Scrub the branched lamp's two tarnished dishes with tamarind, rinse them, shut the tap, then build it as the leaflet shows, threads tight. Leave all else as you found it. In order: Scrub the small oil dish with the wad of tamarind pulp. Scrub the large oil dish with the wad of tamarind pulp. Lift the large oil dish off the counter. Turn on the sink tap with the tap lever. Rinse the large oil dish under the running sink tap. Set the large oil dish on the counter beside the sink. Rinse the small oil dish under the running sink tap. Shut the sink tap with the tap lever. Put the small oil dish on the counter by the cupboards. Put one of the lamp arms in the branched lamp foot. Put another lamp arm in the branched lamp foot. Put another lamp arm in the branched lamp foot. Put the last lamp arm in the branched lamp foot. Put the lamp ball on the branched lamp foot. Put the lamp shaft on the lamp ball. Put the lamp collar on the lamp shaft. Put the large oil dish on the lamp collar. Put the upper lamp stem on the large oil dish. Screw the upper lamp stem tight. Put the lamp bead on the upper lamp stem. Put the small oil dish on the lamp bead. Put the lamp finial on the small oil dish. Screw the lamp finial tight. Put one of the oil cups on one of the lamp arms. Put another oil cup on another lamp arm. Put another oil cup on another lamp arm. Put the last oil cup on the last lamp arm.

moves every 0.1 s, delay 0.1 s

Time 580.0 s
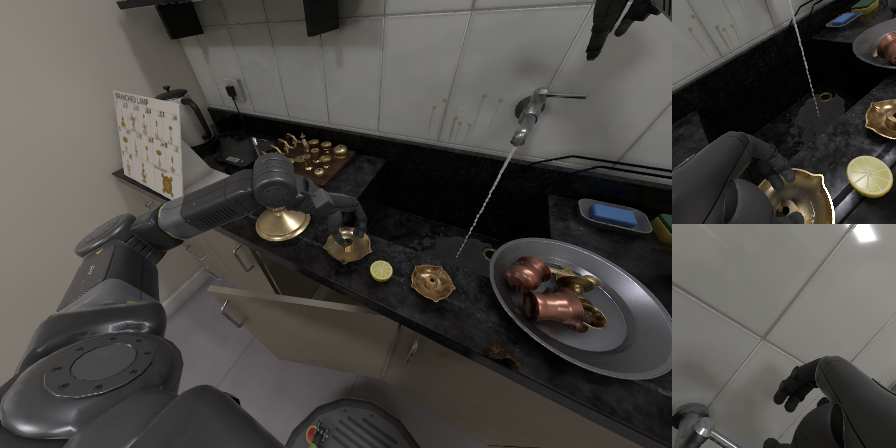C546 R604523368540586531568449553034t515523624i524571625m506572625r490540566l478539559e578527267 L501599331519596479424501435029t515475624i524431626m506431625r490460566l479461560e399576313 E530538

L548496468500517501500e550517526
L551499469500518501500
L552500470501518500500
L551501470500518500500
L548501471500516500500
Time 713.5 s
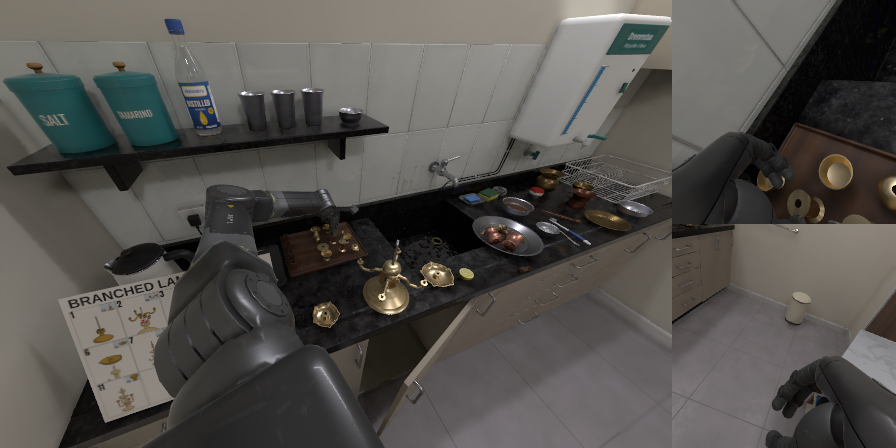C538 R621613091490594532595500530019t515530624i523564625m507564625r490540566l478539559e538556103 L493649429500600500483500401035t515478624i524428626m506428625r490460566l479461560e438572352 E557538

L500509499
L500517498
L500522498
L500519500
L500512501
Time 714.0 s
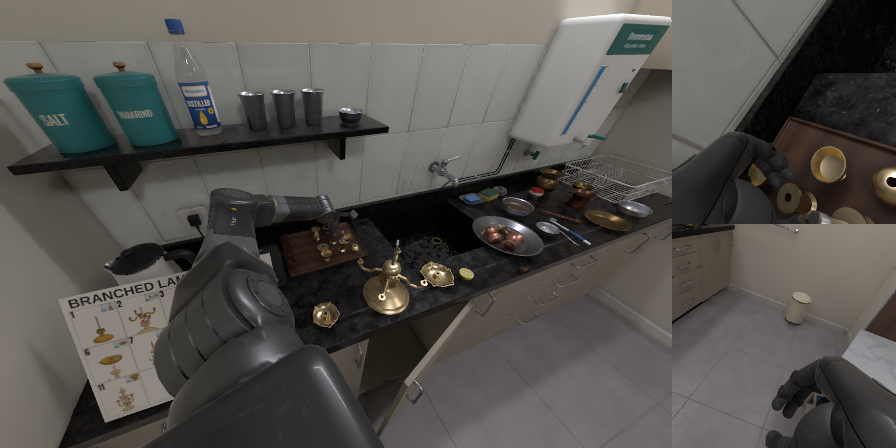C538 R621613091490594532595500530019t515530624i523564625m507564625r490540566l478539559e538556103 L493656428500600500483500401035t515478624i524428626m506428625r490460566l479461560e440575352 E557538

hold
L501500501
Lt500497500i500504499m500502500
Lt500495500i500507499m500505500
Li500506500
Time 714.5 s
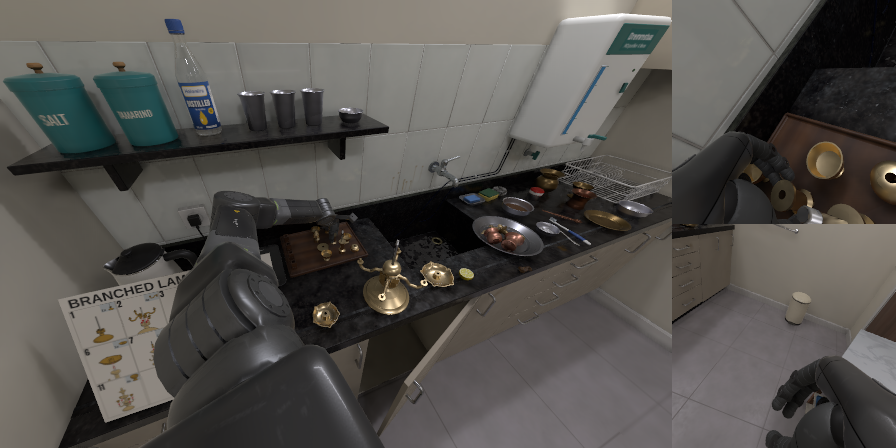C538 R621613091490594532595500530019t515530624i523564625m507564625r490540566l478539559e538556103 L493657428500600500483500401029t515476624i524432625m506430625r490460566l479461560e440576352 E557538

Lt500496500i500504500m500505500
Lt500496500i500504500m500505500
Lt500496500i500505500m500505500
Lt500499500i500500501m500501500
Lt500495499i500501499m500502499r500500499l500500499
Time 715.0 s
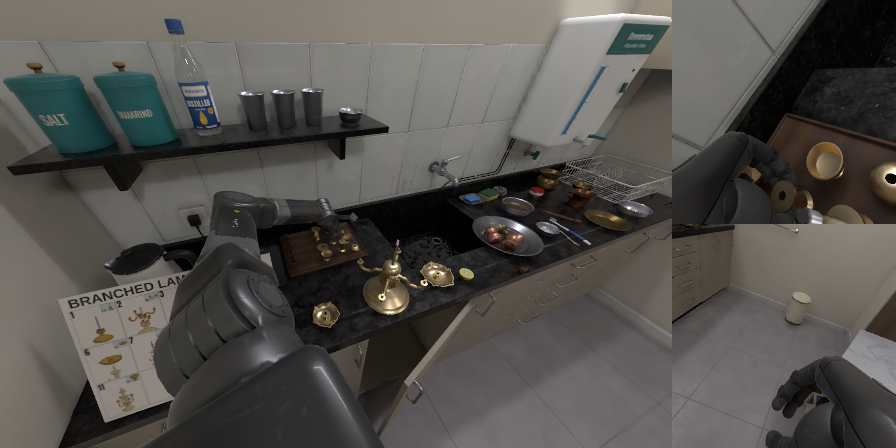C538 R621613091490594532595500530019t515530624i523564625m507564625r490540566l478539559e538556103 L493657428500600500483500401021t515472625i524437626m506435626r490460566l479461560e440576352 E557538

Lt501490497i499504498m500504498r500500497l500500497
Lt501486495i499507497m500506497l501500497
Lt501487496i499506498r500500497
Lt501487496i499507498m499507497r500500497l501499497
Lt501487497
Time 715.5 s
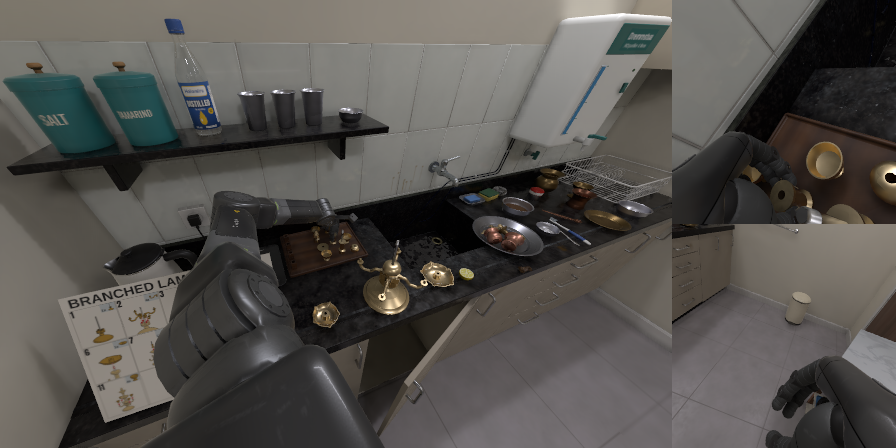C538 R621613091490594532595500530019t515530624i523564625m507564625r490540566l478539559e538556103 L493657428500600500483500401018t515470624i524437625m506436625r490460562l479461556e440576352 E557538

Lr500500497l500500498
Lm500507498r500500497l500500498
hold
Lr500499497l500499498
hold
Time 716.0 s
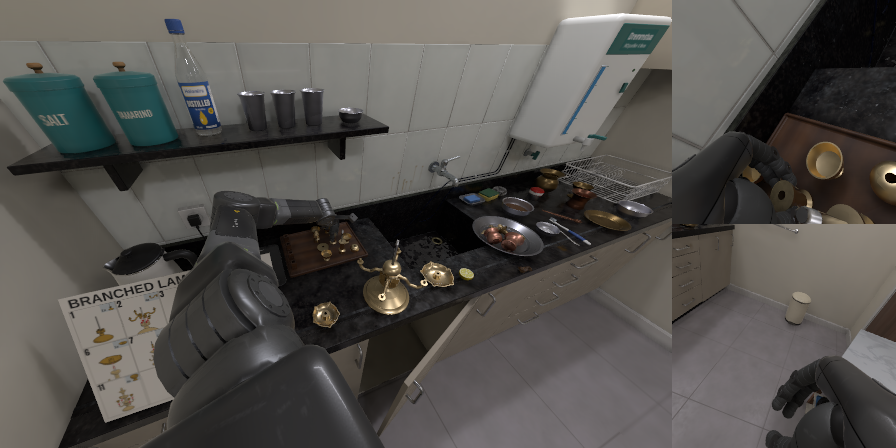C538 R621613091490594532595500530019t515530624i523564625m507564625r490540566l478539559e538556103 L493657428500600500483500401018t515470624i524438625m506436625r490460558l479460553e440576352 E557538

hold
Lr500499499l500499499
hold
hold
Lt500487496r499499499
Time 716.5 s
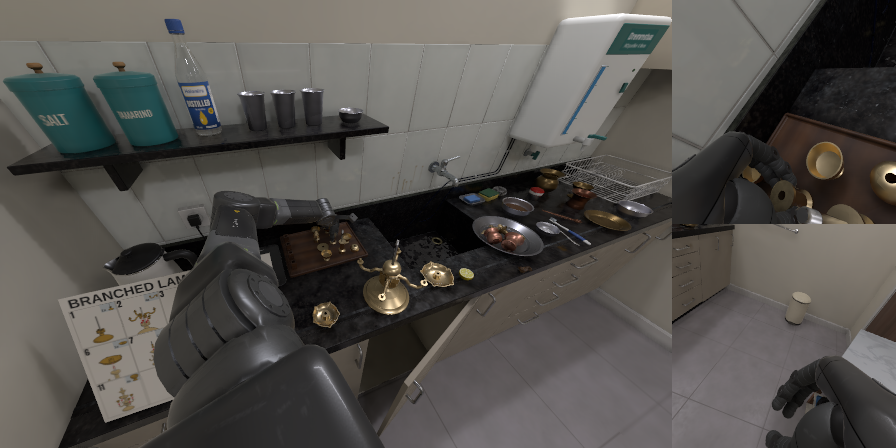C538 R621613091490594532595500530019t515530624i523564625m507564625r490540566l478539559e538556103 L493657428500600500483500401018t515470624i524438625m506436625r490458557l478459551e440576352 E557538

hold
hold
L500487500
L500473498499501500500
L501459490499503500500
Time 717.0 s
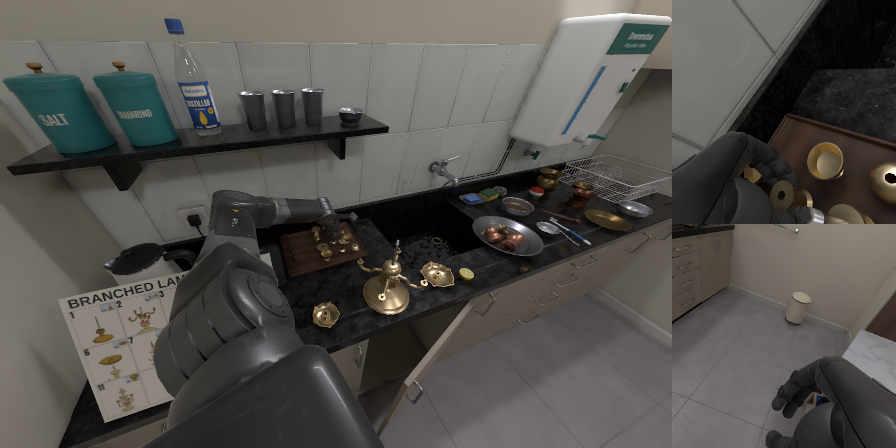C538 R621613091490594532595500530019t515530624i523564625m507564625r490540566l478539559e538556103 L493653428500600500483500401018t515470624i524438625m506436625r490458556l478459551e439573351 E557538

L501454480499506500500
L502449473499508500500
L504449469499509500500
L511453467499510500500
L518456465499510500500
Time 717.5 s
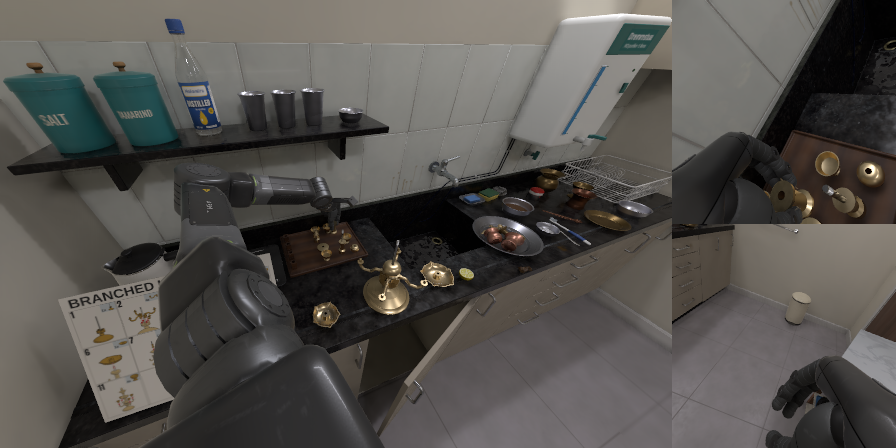C538 R621613091490594532595500530019t515530624i523564625m507564625r490540566l478539559e538556103 L494630415500600500471500404018t515470624i524438625m506436625r490458556l478459551e428555348 E557538

L528462464499510500500
L535468464499509500500
L540473464499509500500
L541475464499509500500
L540474463499509500500
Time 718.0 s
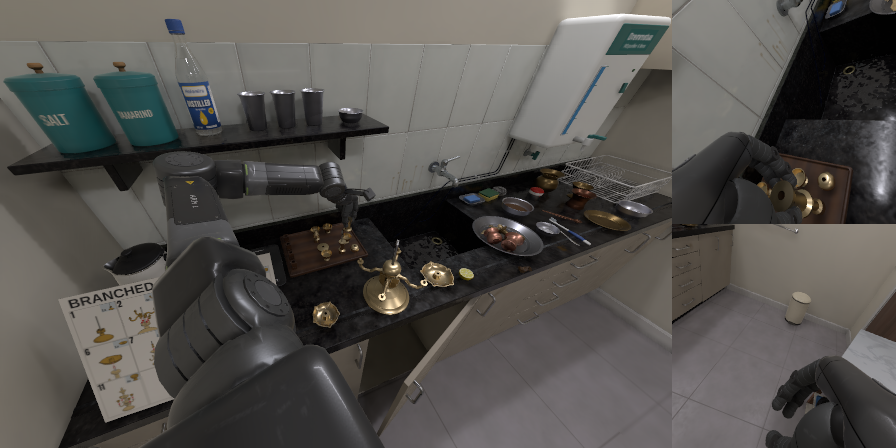C538 R621613091490594532595500530019t515530624i523564625m507564625r490540566l478539559e538556103 L510614398500600499456499410018t515470624i524438625m506436625r490458556l478459551e428553347 E557538

L538473462500509500500
L536472461500509500500
L533472460500509500500
L531471459500509500500
L530471461500509500500
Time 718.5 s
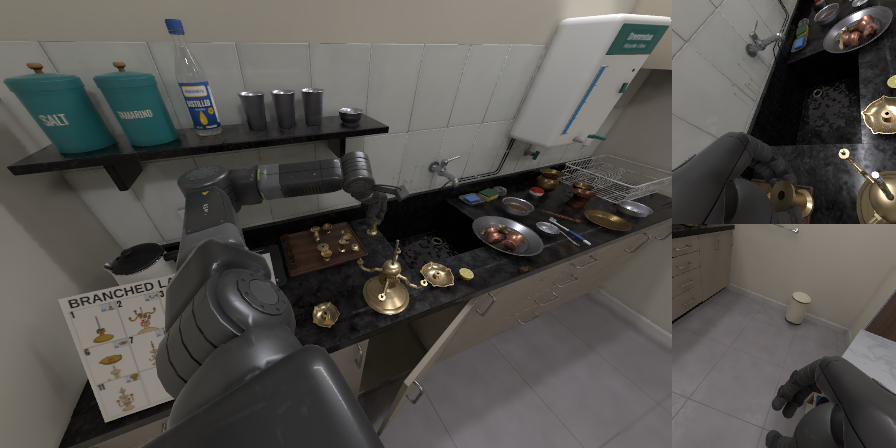C538 R621613091490594532595500530019t515530624i523564625m507564625r490540566l478539559e538556103 L527601378499600500443499418018t515470624i524438625m506436625r490458556l478459551e435563352 E557538

L525476468500508500500e525514510
L518483477500506500500e520509507
L509491488
L504496496
hold
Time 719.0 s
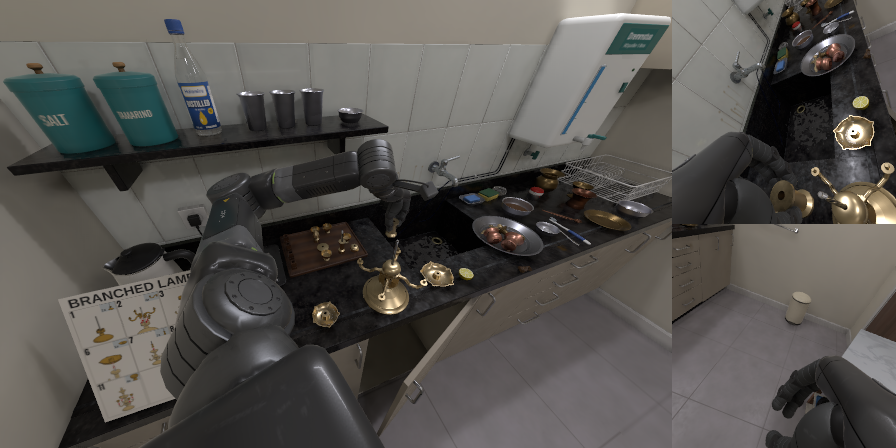C538 R621613091490594532595500530019t515530624i523564625m507564625r490540566l478539559e538556103 L534593368499600500437500422018t515470624i524438625m506436625r490458556l478459551e443567355 E557538

hold
hold
L507502498
L512504494
L514506493501501500500
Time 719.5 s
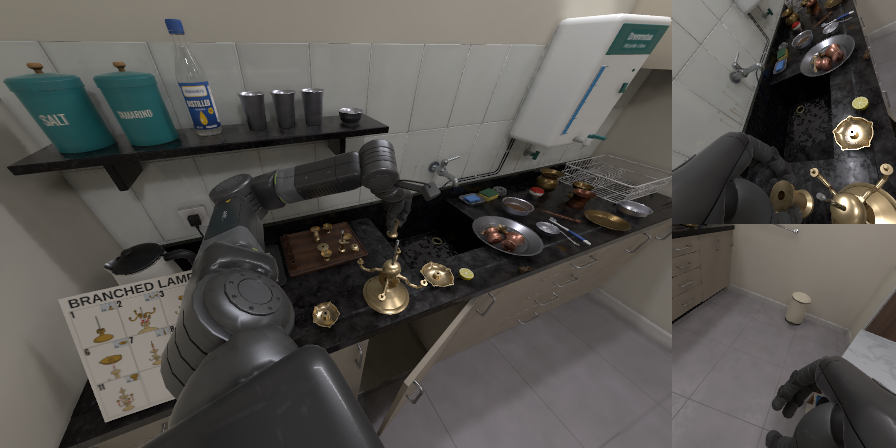C538 R621613091490594532595500530019t515530624i523564625m507564625r490540566l478539559e538556103 L537594367500600500437500422018t515470624i524438625m506436625r490458556l478459551e446569355 E557538

L510506495
L505504498501500500500
hold
hold
hold
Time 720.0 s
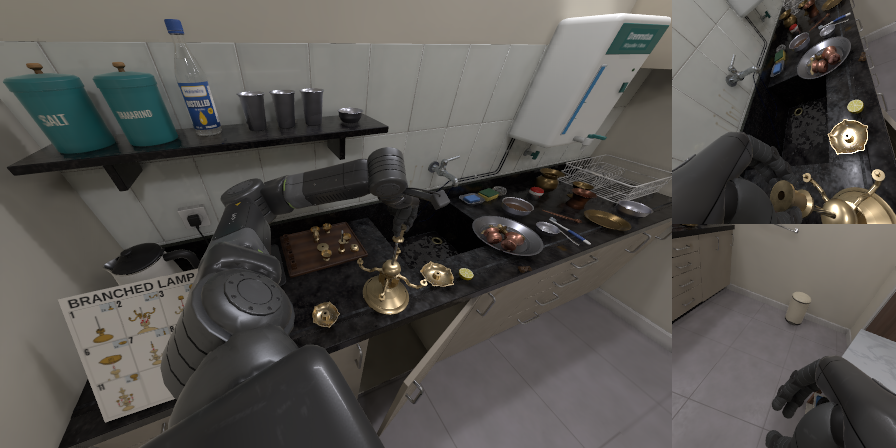C538 R621613091490594532595500530019t515530624i523564625m507564625r490540566l478539559e538556103 L539596365500600501437501423018t515470624i524438625m506436625r490458556l478459551e449571356 E557538

hold
hold
L500500502
Lt502487497m500508497r500499499
hold
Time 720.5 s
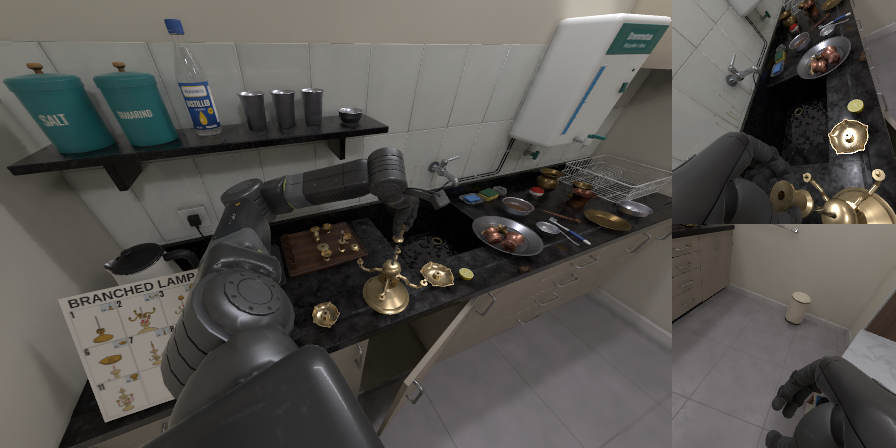C538 R621613091490594532595500530019t515530624i523564625m507564625r490540566l478539559e538556103 L539596365500600501437501423018t515470624i524438625m506436625r490458556l478459551e448571356 E557538

hold
L501501502
L501502502
L501504501
L500504501
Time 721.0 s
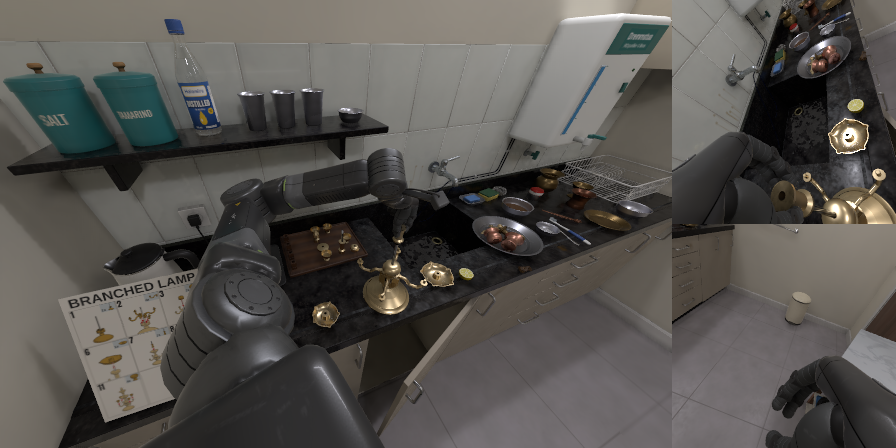C538 R621613091490594532595500530019t515530624i523564625m507564625r490540566l478539559e538556103 L539597365500600501437501423018t516470624i524438625m506436625r490457556l478459551e448571356 E557538

L500505501
L500504501
L501504501
hold
hold
